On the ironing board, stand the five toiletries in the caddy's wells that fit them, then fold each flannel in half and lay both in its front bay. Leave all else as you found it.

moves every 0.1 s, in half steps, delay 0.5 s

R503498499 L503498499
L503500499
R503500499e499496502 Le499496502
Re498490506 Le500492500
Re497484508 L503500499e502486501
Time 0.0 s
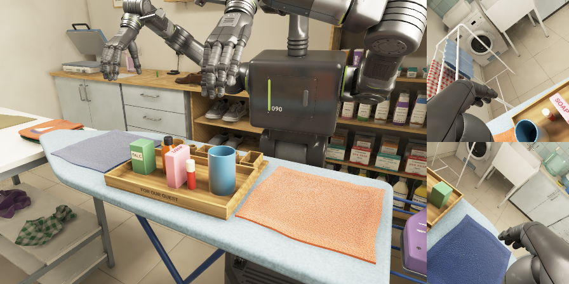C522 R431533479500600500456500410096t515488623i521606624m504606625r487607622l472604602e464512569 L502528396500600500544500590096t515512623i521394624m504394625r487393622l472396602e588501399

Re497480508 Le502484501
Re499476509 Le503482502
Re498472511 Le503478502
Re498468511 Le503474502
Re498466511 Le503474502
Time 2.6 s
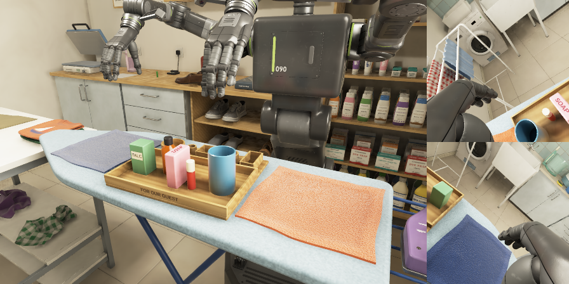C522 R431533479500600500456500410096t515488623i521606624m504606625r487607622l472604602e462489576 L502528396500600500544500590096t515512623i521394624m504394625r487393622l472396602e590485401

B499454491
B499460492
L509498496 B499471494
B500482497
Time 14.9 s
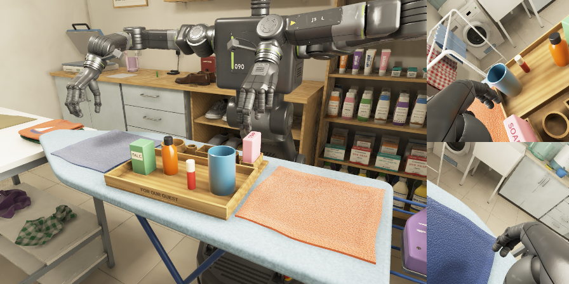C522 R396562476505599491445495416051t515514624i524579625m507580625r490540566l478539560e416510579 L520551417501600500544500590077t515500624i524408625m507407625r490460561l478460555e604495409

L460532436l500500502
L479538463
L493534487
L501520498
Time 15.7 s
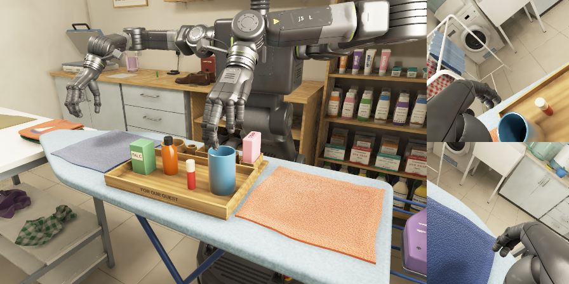C522 R396562475505599491445495416051t515514624i524579625m507580625r490540566l478539560e416511579 L502555390500600501545499589077t515500624i524408625m507407625r490460566l478461560e593499406

L502506501t500497500i500503500m500503500
L503518502i500502500m500501500
L503534502t501492501i500504501m500504500r500500498l501500498
L504544500t500496500i500504500m500504500r500500499l501500500
L503540499t500497500i500504500m500505500r500500501
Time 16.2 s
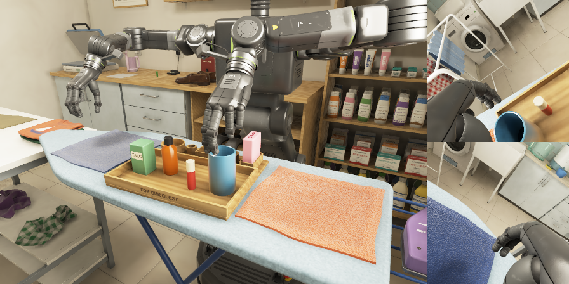C522 R396562475505599491445495416051t515514624i524579625m507580625r490540566l478539560e416511579 L502556391500600500545500589077t515500624i524408625m507407625r490460566l478461560e593500406

L503528499t500498500i500503500m500505500r500500501
L502514501t500497500i500505500m500505500
Lm500505500
Lt500497500i500504500m500505500
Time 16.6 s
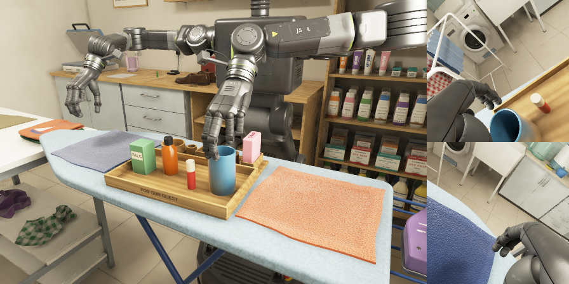C522 R396562476505599491445495416051t515514624i524579625m507580625r490540566l478539560e416511579 L502562391500600500545500589067t515493625i524412626m506411625r490460565l479461559e593503406

Lt500497500i500505500m500505500
Lt500497500i500505500m500500499
Lt500498500i500501500m500501500
Lt500492499i500502499m500504499r500500498l500500499
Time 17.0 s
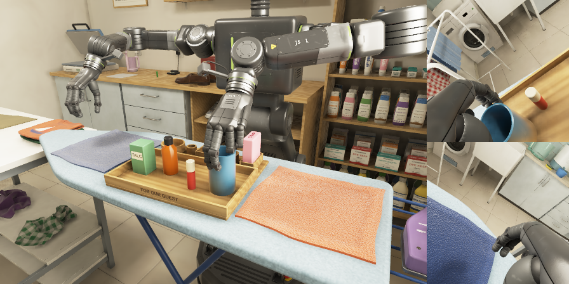C522 R396562475505599491445495416051t515514624i524579625m507580625r490540566l478539560e416511579 L502566391500600500545500589059t515491625i524417626m506417626r490460566l479461560e592505405

Lt501487499i499505499m500507499r500500497l500500497
Lt501486498i499507499m500508498r500500497
L502490501t501485498i499509499m500509498r500500497l501500497
L502478501r500500497e496480503
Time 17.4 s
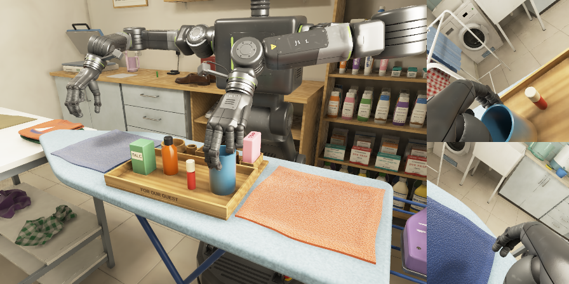C522 R396562475505599491445495416051t515514624i524579625m507580625r490540566l478539560e416511579 L502566391500600500545500589056t515490625i524420626m506419625r490460566l479461559e592505405

L492460514r500500497l501499498e492474502
L480446535r500500497l500500498e474470501
L465452563e452472503
L452470585498500499500r500499497l500500498
L442488598
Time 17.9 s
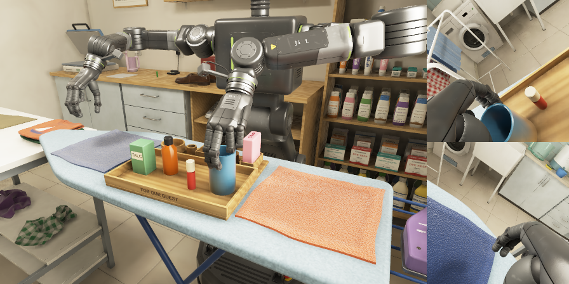C522 R396562475505599491445495416051t515514624i524579625m507580625r490540566l478539560e416510579 L502565391500600500545500589053t515489624i524420625m506420625r490460562l479460556e592504406

L440498602
L440498602t500485499r499499499l500499499e403492517
L442498603e398488525
L440496602e397490532
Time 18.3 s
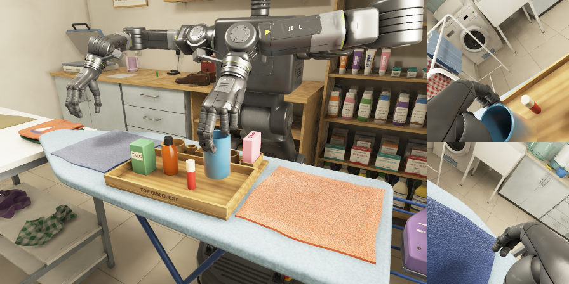C522 R396562475505599491445495416051t515514624i524579625m507580625r490540566l478539560e416510579 L497557399500600500545500589053t515489624i524421625m506421625r490460559l479460554e584499406

L440496602502500501500i499507500r500499499l500499499e398494539
L441496600e402498543
L448500592e409500547
L459502573e429504540
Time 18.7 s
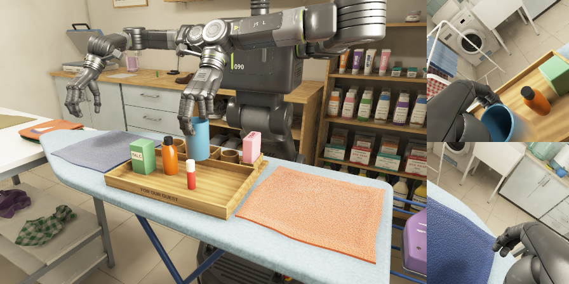C522 R396562475505599491445495416051t515514624i524579625m507580625r490540566l478539560e416511579 L485556420500600499545500589053t515489624i524421625m506421625r490459557l479459552e565497409

L474508545e453518526
L490512522e474522513
Le488518505
hold
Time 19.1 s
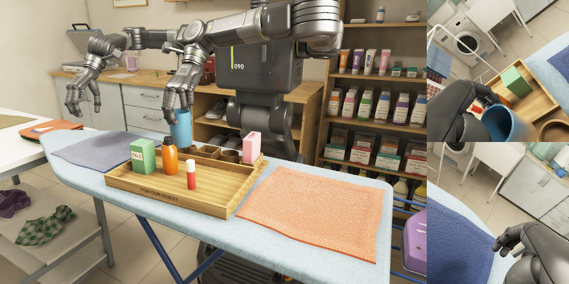C522 R396562476505599491445495416051t515514624i524579625m507580625r490540566l478539560e416511579 L472556440500600500545500589053t515489624i524421626m506421625r490458556l478458551e546497417

hold
hold
L503500499
L503502499501500503500e498514499
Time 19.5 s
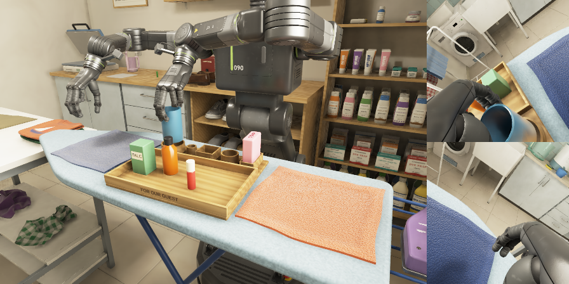C522 R396562476505599491445495416051t515514624i524579625m507580625r490540566l478539560e416511579 L467558449500600500545500589053t515489624i524421626m506421625r490458556l478458551e540500421

L504502497e503516495
L504502497503500504500e502514497
L503506499501500503500
L502512501
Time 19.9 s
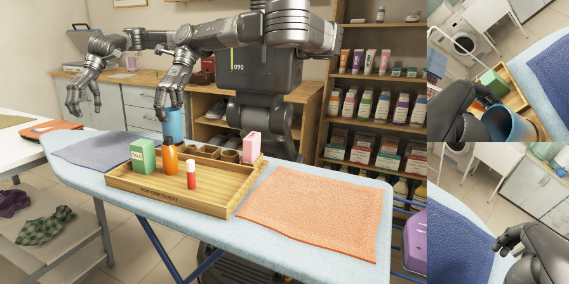C522 R396562476505599491445495416051t515514624i524579625m507580625r490540566l478539560e416511579 L467558449500600500545500589053t515489624i524421626m506421625r490458556l478458551e540500420

L502520501e496526500
L503524499e496530500
L503522499
L503516499
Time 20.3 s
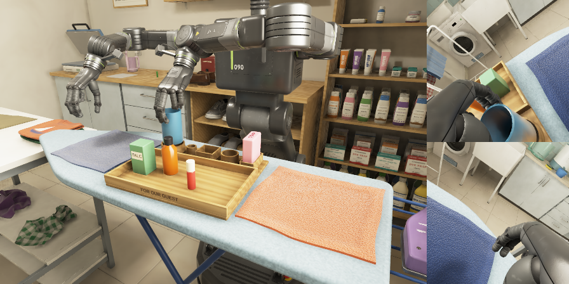C522 R396562475505599491445495416051t515514624i524579625m507580625r490540566l478539560e416511579 L467559448498600501545500589053t515489624i524421626m506421625r490458556l478458551e541503419

Lt502484499m500508499r500499500
hold
hold
hold
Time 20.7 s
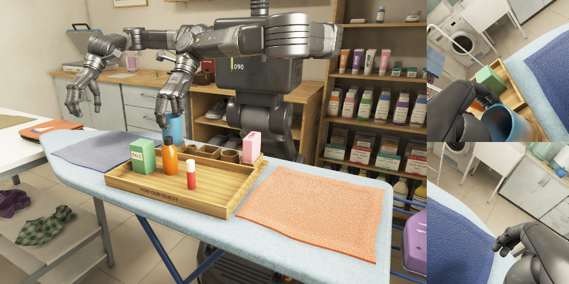C522 R396562476505599491445495416051t515514624i524579625m507580625r490540566l478539560e416510579 L467564448498600501545500589053t515489624i524421626m506421625r490458556l478458551e540507419

L503498499
L503500499t500492499i499504499m500504499
Lt499500500i500501500m500501500
L503500499t500501500i500499500m500499500
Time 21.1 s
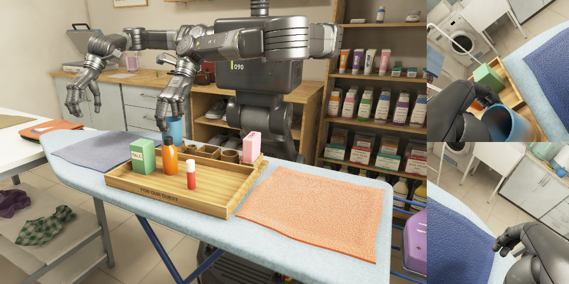C522 R396562476505599491445495416051t515514624i524579625m507580625r490540566l478539560e416510579 L467565448498600501545500589053t516489625i524421626m506421626r490457556l478458551e540508419

Lt500501500i500498500m500498500
L502494501t500501500i500497500m500497500
L502482501t500502500i500497500m500497500
L503462499t500507500i500492500m500491500r500502503l500501503
L504440497t500505500r500503504
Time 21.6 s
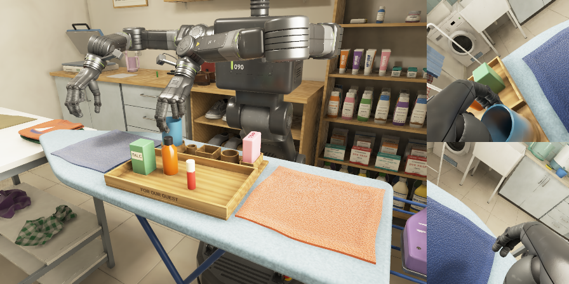C522 R396562476505599491445495416051t515514624i524579625m507580625r490540566l478539560e416510579 L467566448498600501545500589056t516491625i524420626m506420626r490457556l478458551e540508419

L504426484t499496500i500503500m500503500r500502509l501502508
L507424456t499496500i500504500m500505500
L509442427t499496500i500504500m500505500e540466481
L511470407499500497500t500497500i500503500m500503500
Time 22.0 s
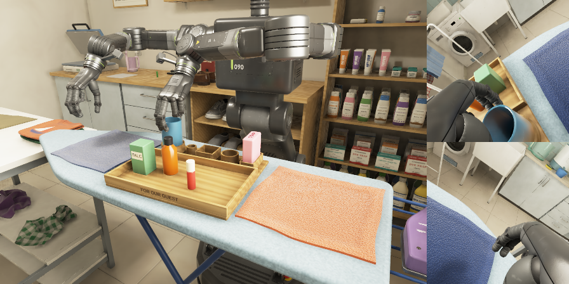C522 R396562476505599491445495416051t515514624i524579625m507580625r490540566l478539560e416510579 L467562448498600501545500589064t516494625i524415626m506415626r490458557l478458552e540507419

L511490396t500497500
L511500391499500497500t500497500
L511510403i500502499m500502499
L510526421i500500499m500500499
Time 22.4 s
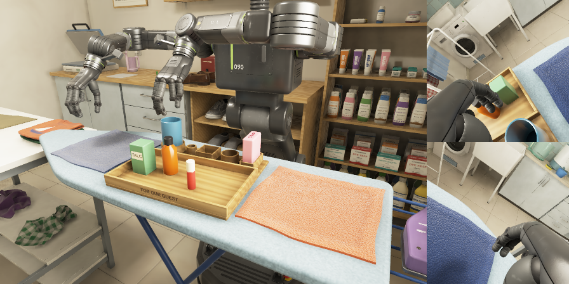C522 R396562476505599491445495416051t515514624i524579625m507580625r490540566l478539560e416510579 L468549441498600501545500589061t515492625i524416626m506416626r490460566l479461559e546500417

L508536449498500499500i500499500
L505534475m500499500
L502520492
L503508499
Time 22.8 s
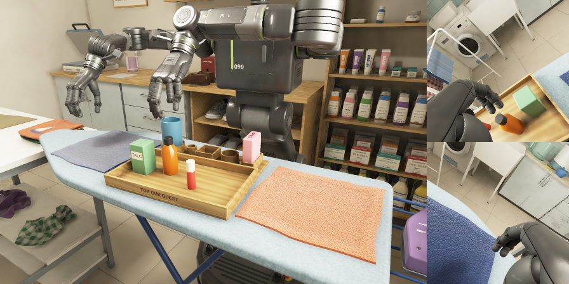C522 R396562475505599491445495416051t515514624i524579625m507580625r490540566l478539560e416510579 L470549420500600501545500589055t515489625i524419625m506419626r490460566l479461559e555501412

hold
hold
hold
hold
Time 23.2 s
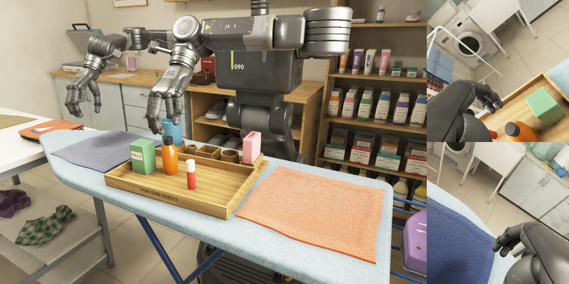C522 R396562475505599491445495416051t515514624i524579625m507580625r490540566l478539560e416510579 L470555413501600500545500589056t515489625i524418625m506418625r490460566l479461559e558505410

hold
L503498504
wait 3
L501510498t500498500i500503500m500502500
L502526497501500503500i500501500m500501500e501510498
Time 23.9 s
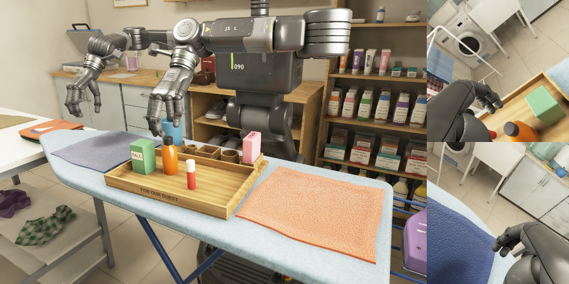C522 R396562475505599491445495416051t515514624i524579625m507580625r490540566l478539560e416510579 L470555413500600500545500589056t515489625i524418625m506418625r490460566l479461559e558505410

L501548498t500493499i500503500m500503500r500500499l500500499e498520499
L503560499t500496500i500505500m500504500r500500501l500501500
L502556501t500496500m500505500r500500501
L503542499t500496500i500505500m500505500l500500501
